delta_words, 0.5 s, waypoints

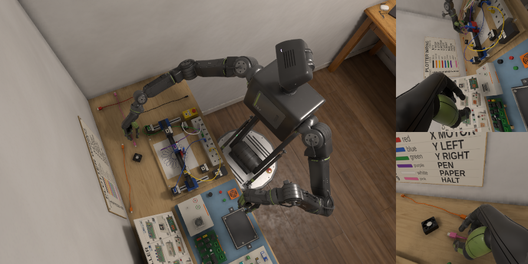R -303 1388 539, 25 76 -61, -92 0 -38, 10, tips 15 29 124, 15 64 125, 6 43 74, -10 41 66, -22 39 59. L 228 1177 143, -39 74 -54, 81 0 -58, 7, tips 15 -31 124, 15 -63 125, 6 -43 74, -10 -40 66, -21 -39 60. Base. Camera 1424, 3 92 38, 100 -3 0

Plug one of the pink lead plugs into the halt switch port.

R left 1 down 27 near 20 tipnear 1 ccw 2 tipright 1 close 1t500500500i500500500m500500499r500500500l500500500 L right 0 close 1t500500500i500500500m500500500r500501499l500500500 B500500500
